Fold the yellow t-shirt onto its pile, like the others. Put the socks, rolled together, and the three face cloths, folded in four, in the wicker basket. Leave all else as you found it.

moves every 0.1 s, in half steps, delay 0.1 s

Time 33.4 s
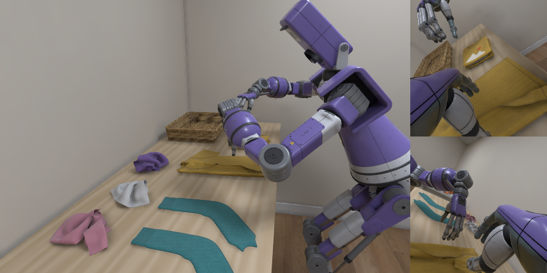C518 R541577573468585458440447440037t515521625i521572626m504573626r487573621e636559638 L528604526500600500481500402090t515506625i521401625m504401625r487401622e550586444

R446412486454518534500e481524494
R440414506453526531500e479526493
R434422525453534527500e478528490
R429440546456544517500e479530488
R429466564460550506500e477532488
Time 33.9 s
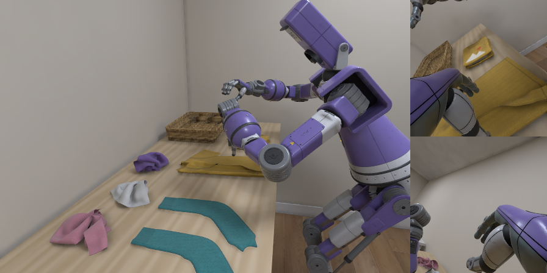C518 R525553571438549439454414478037t515521625i521572626m504573626r487573621e631565637 L528604526500600500481500402090t515506625i521401625m504401625r487401622e550586444

R431496572464554491500e477532488
R435530576470556476500e478536486
R444564574477552462500e477536483
R455592569487546452500e477534480
R467606560501536444500e474528481
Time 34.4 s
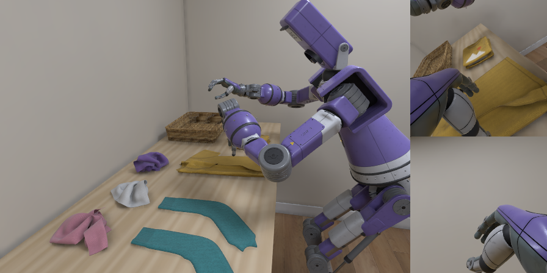C518 R507555590419544460445421526037t515521625i521572626m504573626r487573621e625573633 L528604526500600500481500402090t515506625i521401625m504401625r487401622e550586444

R481610551516526438500e468522483
R492596539525510441500e467514486
R500574530530496446500e466506488
R506558522531486451500e466502488
R511550513531476456500e467498489
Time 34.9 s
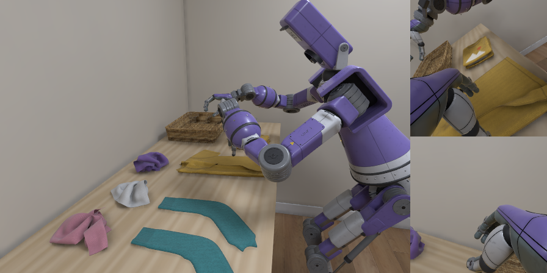C518 R504581603446582482417452529037t515521625i521572626m504573626r487573621e617577629 L528604526500600500481500402090t515506625i521401625m504401625r487401622e550586444

R515538506527470460500e469496490
R518528501524464465500e469494490
R520522497522458469500e471494491
R520514493517456473500e472494489
R520508488514456478500e474492490
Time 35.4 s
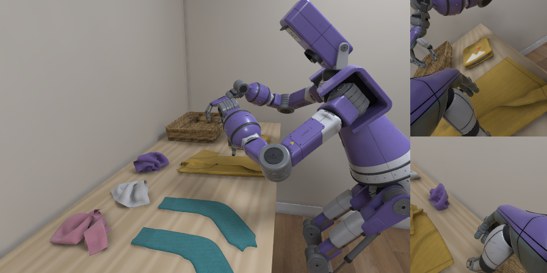C518 R509592605481598494402480495037t515521625i521572626m504573626r487573621e609577627 L528604526500600500481500402090t515506625i521401625m504401625r487401622e550586444

R518502487511456483500e477492492
R518500487508458486500e479492493
R517496486506460489500e481492494
R516494488504464493500e483494493
R513496489501468494500
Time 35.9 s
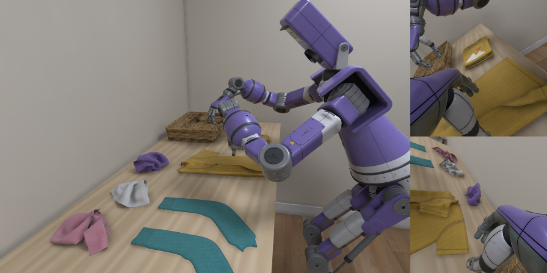C518 R515593602497600499410497456037t515521625i521572626m504573626r487573621e603575624 L528604526500600500481500402090t515506625i521401625m504401625r487401622e550586444

R510494490500474496500
R508496493501480498500
R506496494500486500500
R504498497500492500500
hold
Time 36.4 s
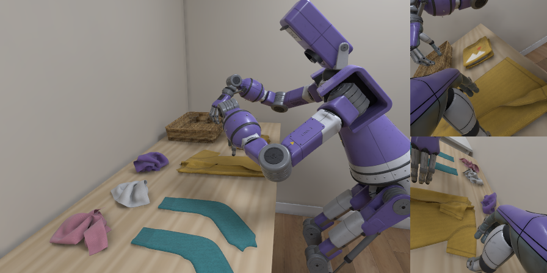C518 R517591599500600500422500438037t515521625i521572626m504573626r487573621e601574623 L528604526500600500481500402090t515506625i521401625m504401625r487401622e551586444

hold
L503500499t500501500m500501500
L509500496503500499500t500495500i500506500m500507500r500505500
L516502491505500498500t500489500i500512500m500512500r500511500
L526506482510500499500i500511500m500512500r500511500
